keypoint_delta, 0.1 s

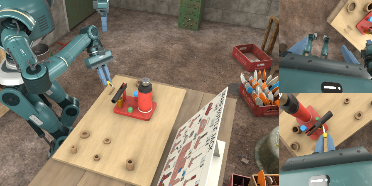R -137 680 963, 31 89 -34, -74 0 -67, 12. L -164 542 1240, 0 100 0, 9 0 -100, 110. Base. Camera 828, 0 61 79, 100 0 0

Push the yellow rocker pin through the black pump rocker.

R489508517534484517563484523 L500500500
